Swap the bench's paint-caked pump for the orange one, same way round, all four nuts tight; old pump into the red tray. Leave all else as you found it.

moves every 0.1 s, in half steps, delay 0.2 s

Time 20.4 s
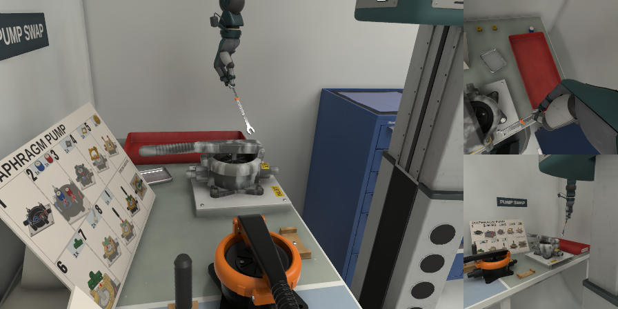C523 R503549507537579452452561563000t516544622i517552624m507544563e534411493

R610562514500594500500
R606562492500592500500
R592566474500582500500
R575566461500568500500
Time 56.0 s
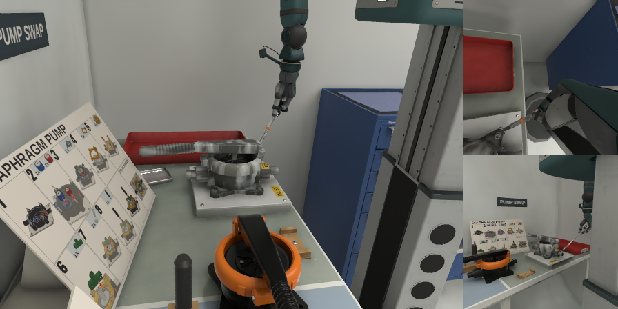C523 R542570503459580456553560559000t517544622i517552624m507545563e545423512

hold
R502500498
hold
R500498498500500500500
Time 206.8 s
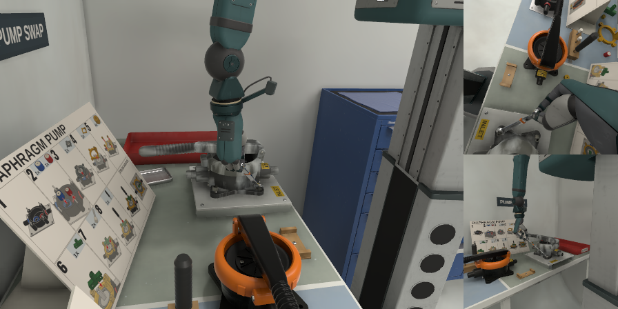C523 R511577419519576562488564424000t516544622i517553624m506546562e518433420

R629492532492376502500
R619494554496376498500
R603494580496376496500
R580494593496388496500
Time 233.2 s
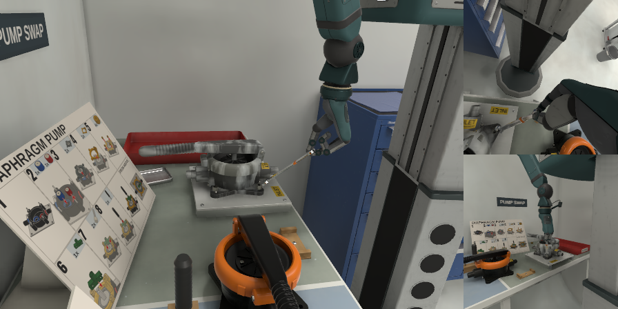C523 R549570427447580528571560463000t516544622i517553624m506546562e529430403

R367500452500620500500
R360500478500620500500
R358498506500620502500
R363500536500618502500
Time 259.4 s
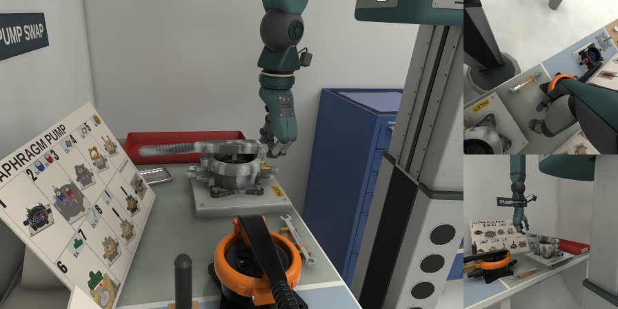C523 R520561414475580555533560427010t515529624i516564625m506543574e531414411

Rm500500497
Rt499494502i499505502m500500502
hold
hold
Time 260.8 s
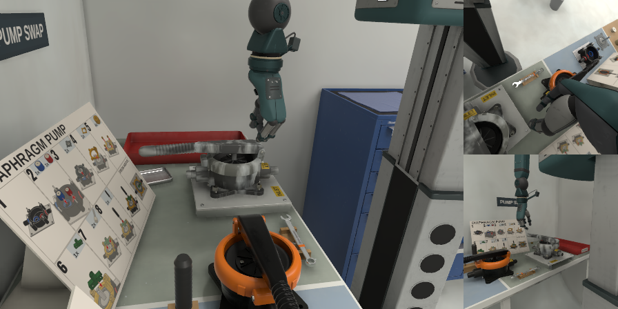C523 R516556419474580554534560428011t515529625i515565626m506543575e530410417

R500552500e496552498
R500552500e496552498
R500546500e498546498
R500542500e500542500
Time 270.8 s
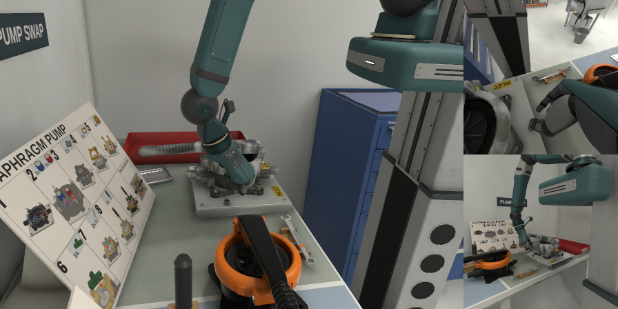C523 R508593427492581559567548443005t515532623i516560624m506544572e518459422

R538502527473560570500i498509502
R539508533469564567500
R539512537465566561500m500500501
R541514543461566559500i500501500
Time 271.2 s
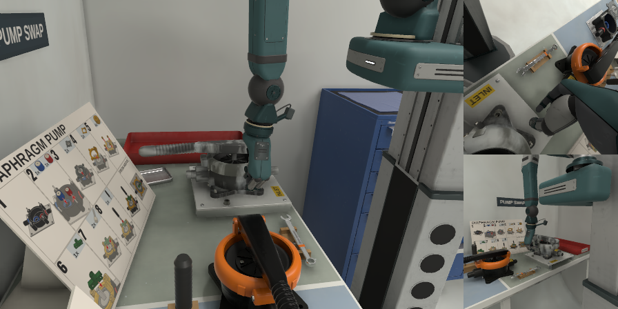C523 R515593431473580554508558419009t516530624i515563625m506544573e523445425

R541516547457564561500
R537520549457558559500
R529528550461552553500
R517536542473538538500
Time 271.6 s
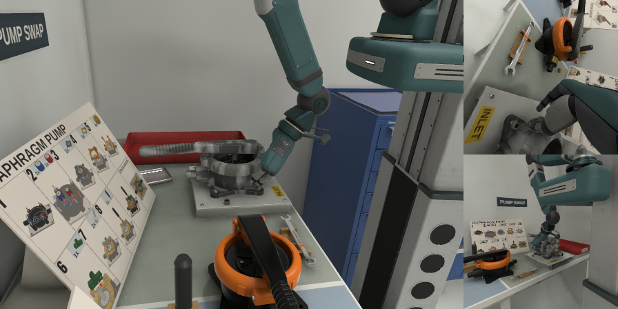C523 R523595440463581545449523417011t516529625i515565625m506544574e515461431

R502542528486522520500
R494536516
hold
hold
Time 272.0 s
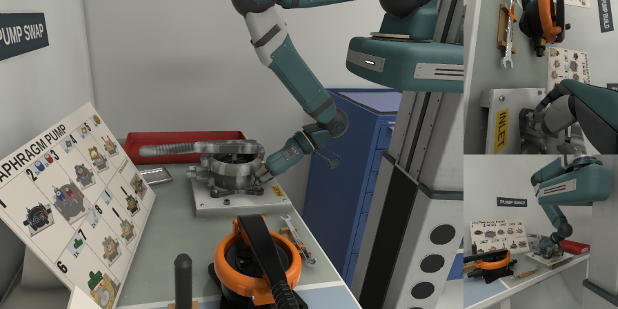C523 R524602446456579541429497430011t516529625i515565625m506544574e511488440

hold
Rt500502500i500499500
Rt500507498i500496499m500500499
Rt499506499i500496500m500500501
Rt499505500i500496500
Ri500497501m500500501
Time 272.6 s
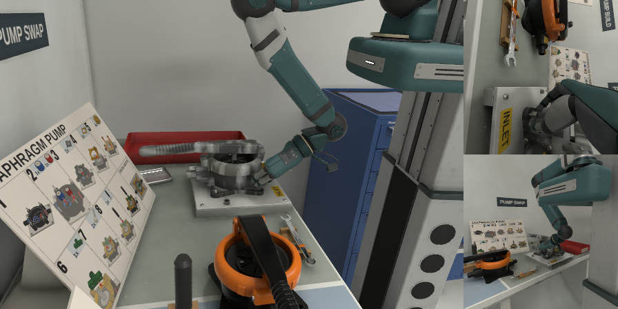C523 R524603447455579542429497430008t516531625i515564625m506544574e511490441

Rt500497500i500496500
hold
Rt501505499i501496499m500500499
Rt501510498i501493497m500500497
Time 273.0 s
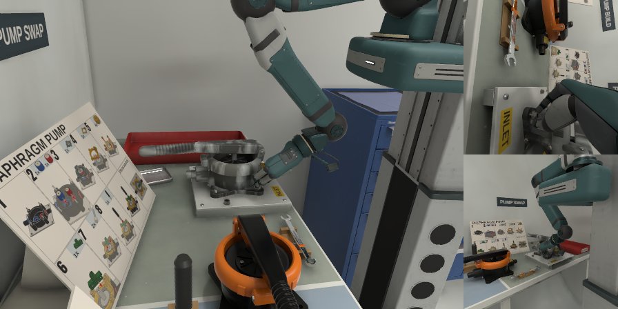C523 R524603447455579542429497430004t515534625i515560626m506544575e511490441

Rt501513497i501490496
Ri502491497m500500497
Rm500500497
R500498500m500500497
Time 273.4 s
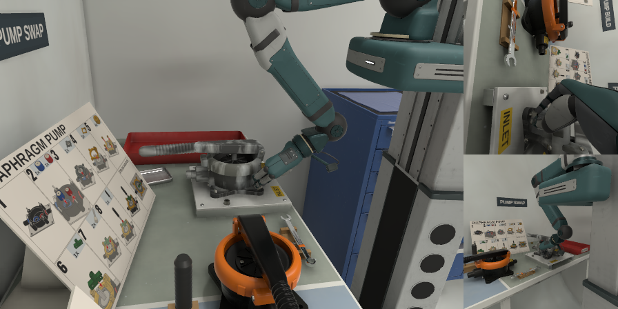C523 R524603447455579542429497430002t515535624i516558625m507544572e511490441

Ri501490497m500500497
hold
Rt502510497m500500497
hold
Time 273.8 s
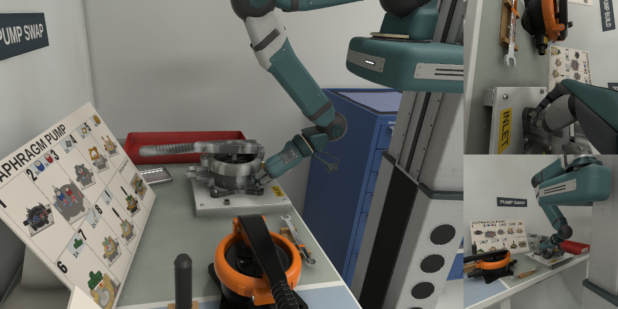C523 R524603447455579542429497430001t514535624i517558625m507544569e511490441

hold
R500496500m500500497
R500494500
R500490500
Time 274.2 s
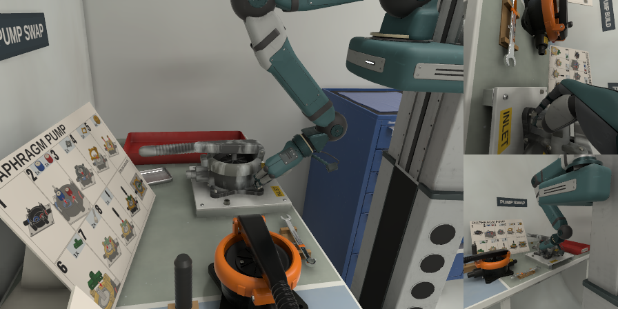C523 R524603447455579542429497430001t515535624i516558625m507544566e511490441

R500488502m500501498
R500492502500500502500
hold
R500500500
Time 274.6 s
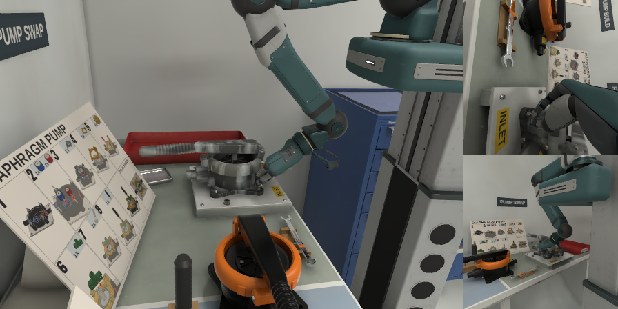C523 R524601447455579542429497430002t515535624i516558625m507544564e511488441

hold
R500498498
R500498484500494500500
R497500468500488500500
R491508458500484500500
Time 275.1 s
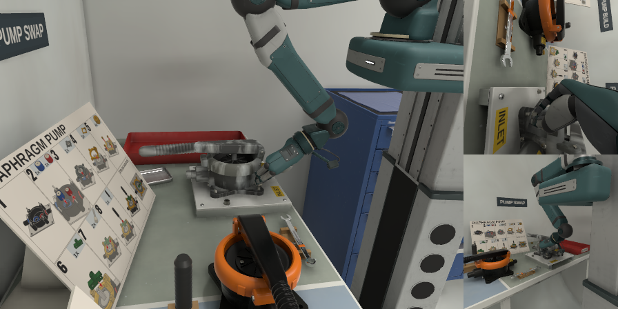C523 R524601447455579542429496430002t515535624i516558625m507545563e511489441

R485516458500484500500
R485522466500488498500
R486524474500492500500
R490524484
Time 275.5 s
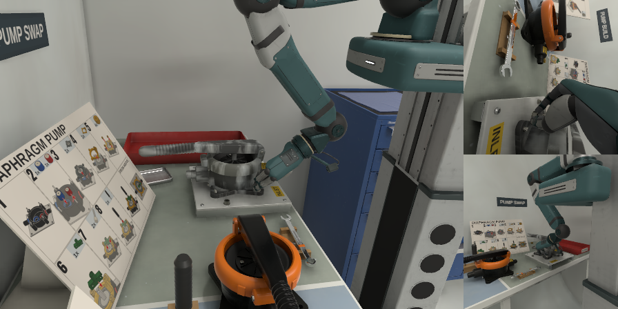C523 R522602439451579537436496423002t515535624i516558625m507545563e512488433

R496520494500498500500
R500512498
hold
hold
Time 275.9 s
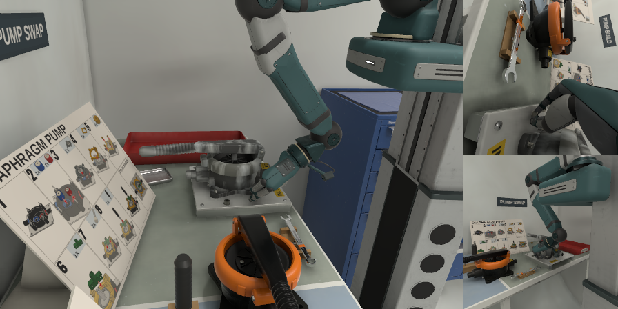C523 R520607436449579536439497421002t515535624i516558625m507545563e513491430

Rt502505499i501495499
Rt501500500i500500501
R500500500t500498500i500502500
R500500500t500496500i500504499
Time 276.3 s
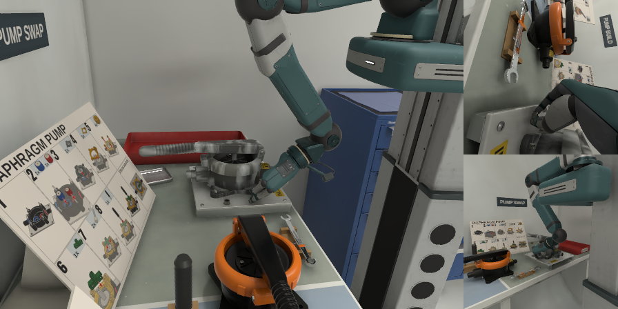C523 R520607436449579535439497421002t514535624i516558626m507545563e513491430

Rt500492500i499508499m500500502
Rt501491500i499508500m500497504
R500498500t501492500i499505500m500500505
Rt502494500m500498506
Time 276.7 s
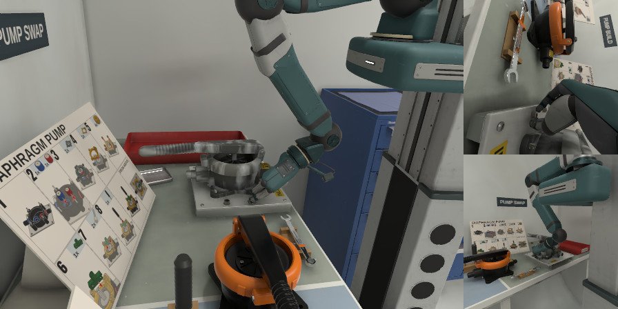C523 R520607436450579535439497421010t514529624i516564625m507545563e513491430

R500492500t501499500m499500507
R500486500t500502500
R500478500m500501504
R500476500
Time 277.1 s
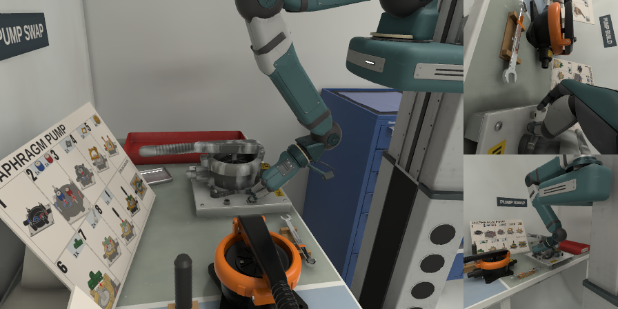C523 R520606436450579535439497421017t516523624i515568625m506543571e513490430

R500482500t500501500
hold
hold
hold
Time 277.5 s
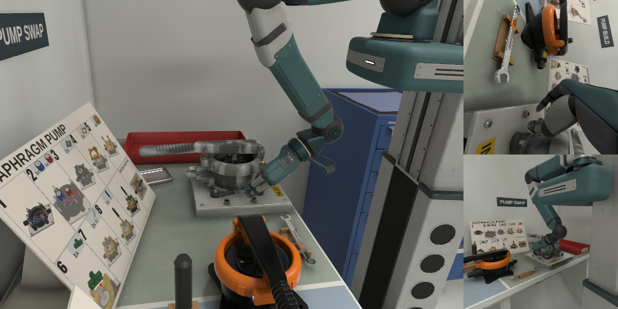C523 R520602436450579535439497421015t515526624i515568625m507544574e513486430

R506476496498500498500t500502500i501498500
R510450494500500492500t500506499i501494499m500500498
R506428494506498472500t500502500i500498500m499500501
R500418496513500452500t500505499i500495499m500500499
R496412504513504438500t500501500i499500500m500500501
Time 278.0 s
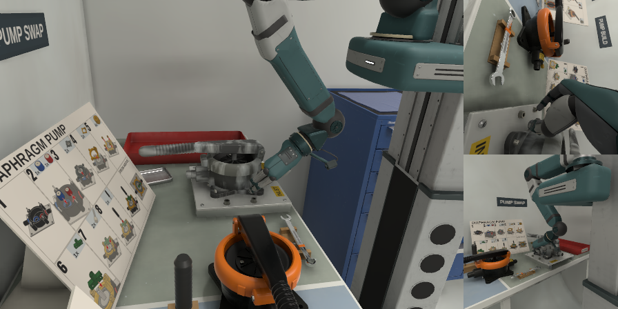C523 R521598435451580535439498421012t515528624i516566625m507544573e513481429

R494414518513514432500t500504499i500496499m500500499
R491418532509526434500t500498501i500502501m500500501
R481434558499552446500t500497501
R475454584491578462500
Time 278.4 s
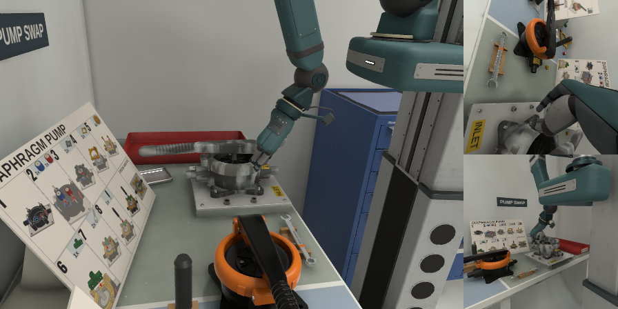C523 R522581436486589543442528424007t515531624i515563625m507543573e524439433

R474478604488592478500
R474492612488598492500
R478498614488600498500
R480500616488598502500
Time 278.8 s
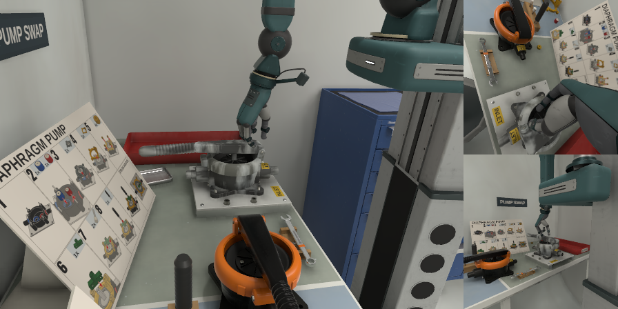C523 R520571448527589537426544449011t515529625i516565626m507543574e533424449

R482500616488598504500
R486504614488598506500
R496512602490596514500
R504524586492594526500
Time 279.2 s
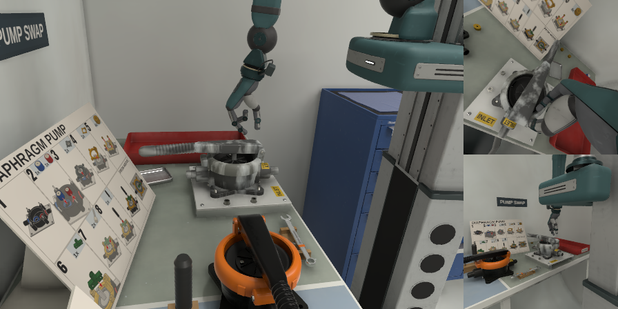C523 R516571471543590498410542512011t515528625i516565626m507543574e535424468

R515544560497588542500
R525562534501580554500
R530574507501566562500
R534580491503554568500
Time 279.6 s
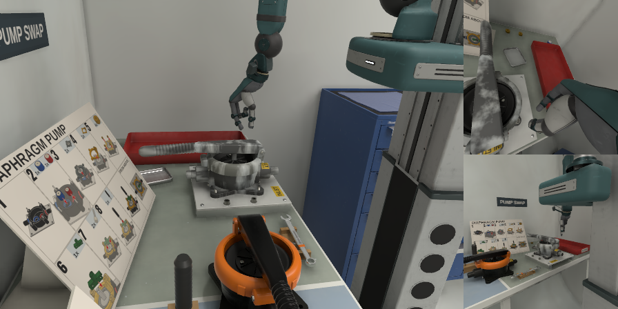C523 R514574485521594472427534559011t515528625i516565626m507543574e536430482

R532582481501542568500
R526584474499532564500
R516576474497518546500
R506560478498506524500
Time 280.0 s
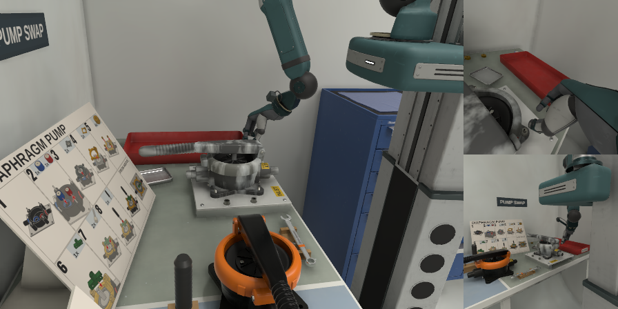C523 R518591485462589475453505588011t515528625i516565626m507543574e523463492

R498536486500498508500
R498516494
hold
hold
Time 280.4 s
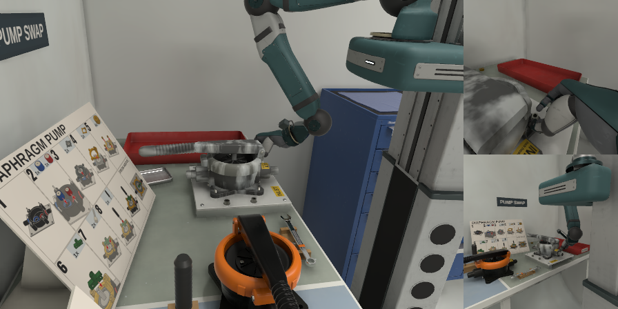C523 R519603481443579477459497591011t515528625i516565626m507543574e520490490

Rt500502500i500498500
Rt500505499i500496499
Rt500502500i500498500
Rt500505500i500495500
hold
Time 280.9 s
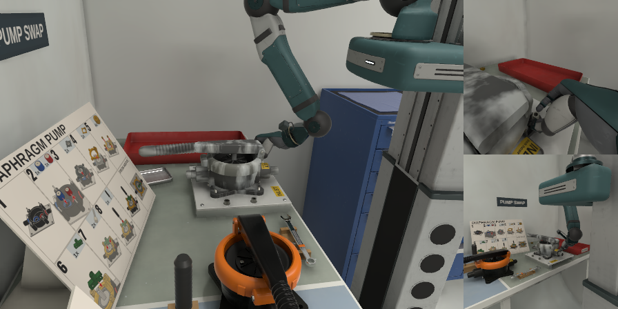C523 R519603481443579477459497591009t515530624i516563625m507543574e520490490

Rt500505500i501495500
Rt500503500i501496500
Rt500504499i501495499
Rt501507497i501492497m500500497
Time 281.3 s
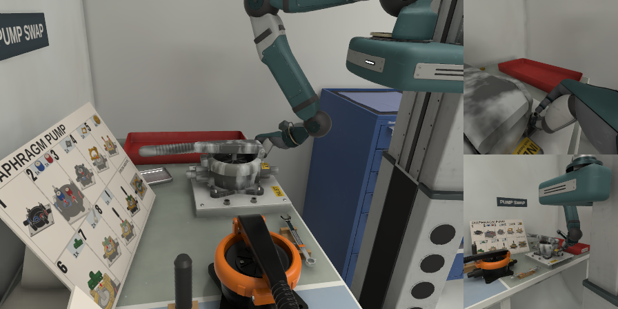C523 R519603481443579477459497591004t515533625i516560626m507543574e520490490

Rt501511496i501489496
Ri501490496m500500497
Rt501511497i502490497m500500497
R500498500m500500497
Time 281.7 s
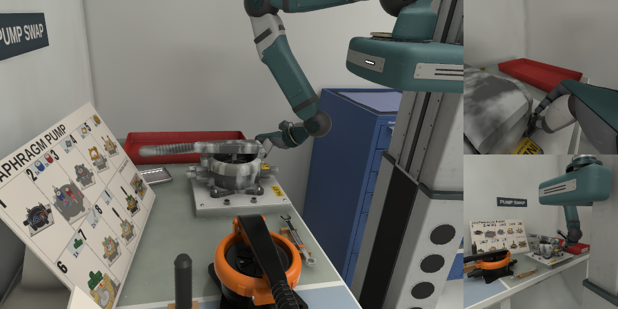C523 R519603481443579477459497591002t515534624i516558626m507544573e520490490

Rm500500497
hold
Ri501489496m500500497
hold
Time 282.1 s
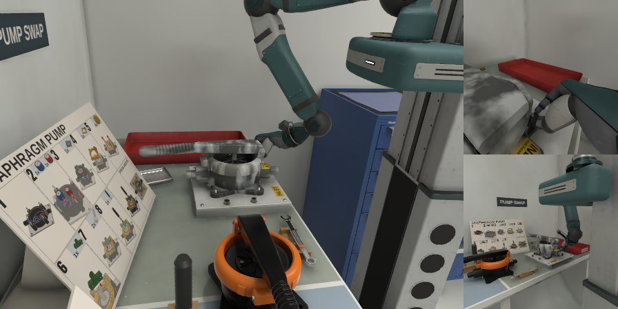C523 R519603481443579477459497591001t515535624i517558626m507544568e520490490

hold
R500496500m500500497
R500494500
R500490500
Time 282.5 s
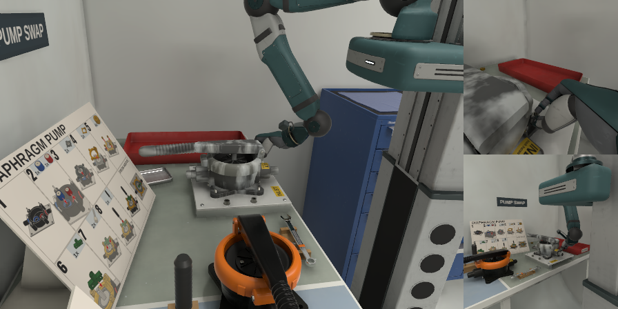C523 R519603481443579477459497591001t515535624i516558626m507544566e520490490

R500488500t502511497m500501499
hold
R500496500
hold
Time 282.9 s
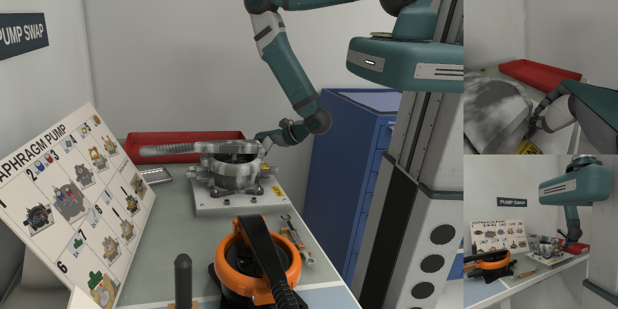C523 R519601481443579477459497591001t515535624i516558626m507544563e520488490

hold
R494500514500504500500
R487502530500506500500
R479508536500508500500
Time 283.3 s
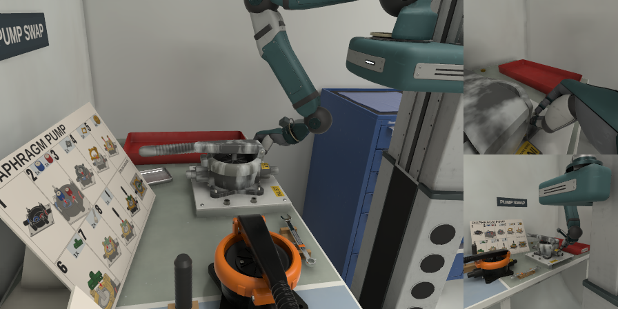C523 R519601481443579477459497591002t516535624i516558626m507545563e520488490

R473514534500506500500
R472520528
R476524518
R486524510
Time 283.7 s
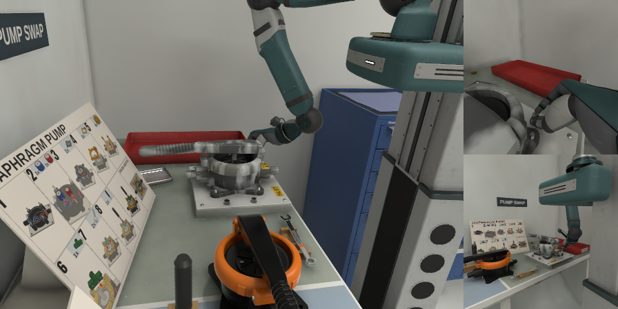C523 R513603488442579480463497593002t516535624i516558626m507545563e522486493

R494520504
R500512500
hold
hold
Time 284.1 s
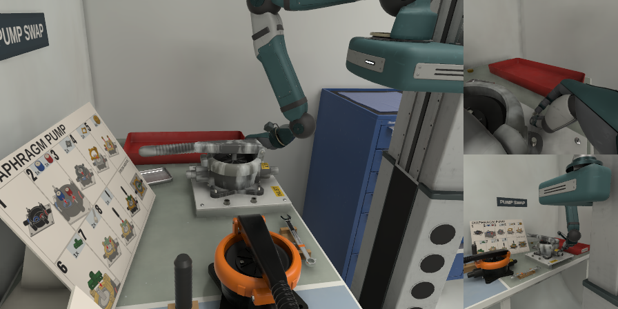C523 R511607490442579480464496593002t517535624i516558626m507545563e522489494

hold
Rt500505498i500494498
Rt499500500i500499500
R500500500t500498500i500502500
Rt500495500i500504500
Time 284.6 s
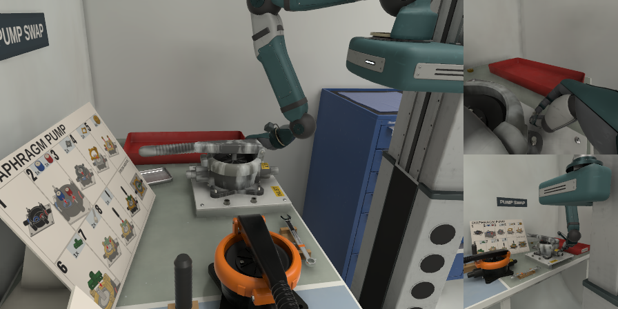C523 R511607490442579480464497593002t517536624i516559626m507545563e522489494

Rt500491500i500508499m500500502
Rt498490500i499508499m500500504
Rt497491500i499505500m500499504
R500498500t497493500m500498508
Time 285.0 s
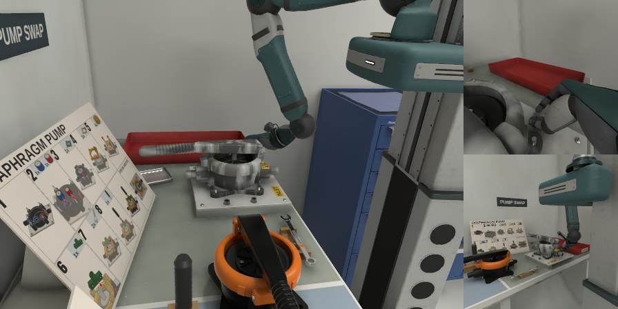C523 R511607490442579480464497593008t517532624i516563626m507545563e522489494

R500492500t497495500m500498505
R500486500i500499500m500499504
R502478500m499500502
R500476500t500502501
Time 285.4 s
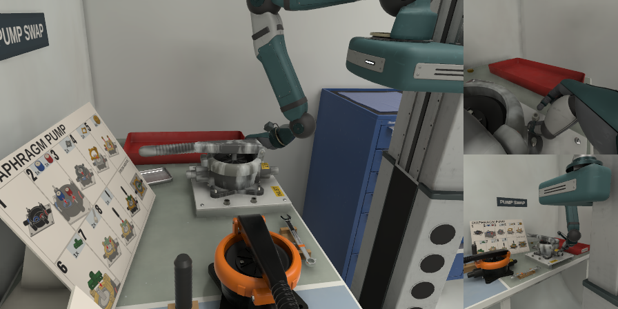C523 R511607490442579480464497593017t515524624i515568626m507543571e522488494

R500484500t501504501m500501502
Rt501504500
hold
Rm500501501
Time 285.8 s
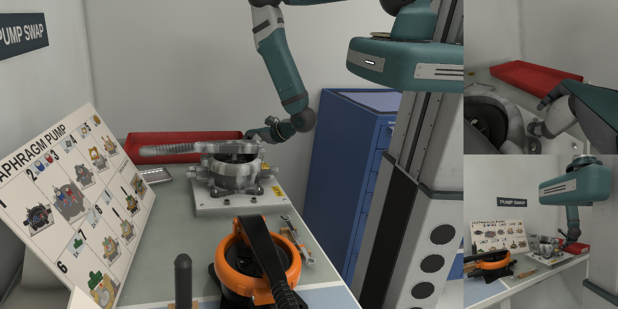C523 R511603490442579480464497593018t514523625i515568626m506542572e522484494

R500496500t500501500i500498500
R502478506500502498500t501505499i501494499m499500500
R500458514496504492500t500502500i500498500m500500501
R486458520480506472500t500503499i500496499m500500499
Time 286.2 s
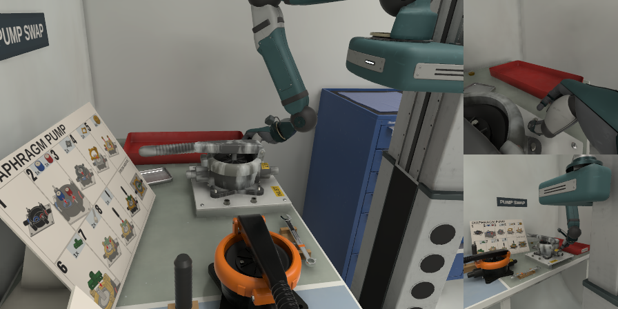C523 R511602490442579480464497593014t515526624i515567626m507544574e522484494

R470468521459510455500t500500501i500501500m500500501
R462476517451516443500i500501500
R460480515449518439500m500500501
R458486511449524437500
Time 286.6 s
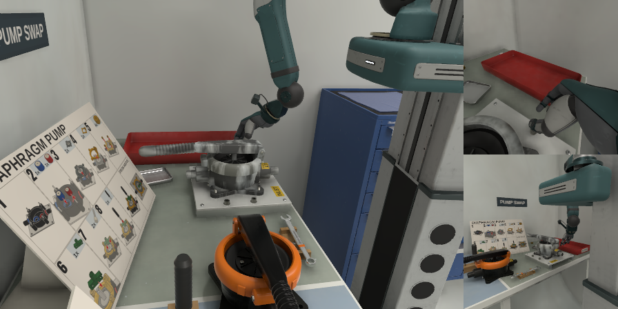C523 R508595493458585468471521593010t515529624i516564625m506544574e524463494

R456492505451532433500
R456498495455540431500
R458502485465548431500
R458508473477552428500
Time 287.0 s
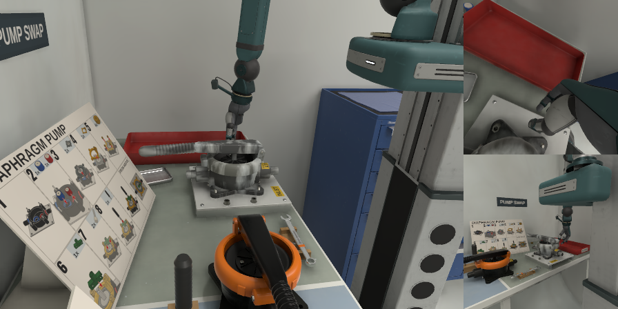C523 R501593493487581443508558581011t515529625i516565625m506544575e527448489

R457512463489556428500
R459514455501554426500
R459514453513550424500
R465518457521542428500
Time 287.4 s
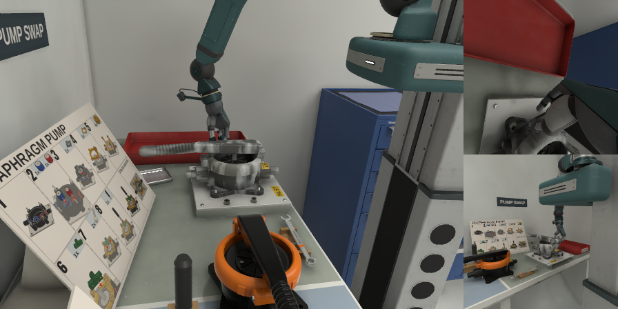C523 R493594487502575434564550559011t515529625i516565625m506544575e520461485

R475524460523530440500
R489532466521520454500
R502536478512510474500
R510536488
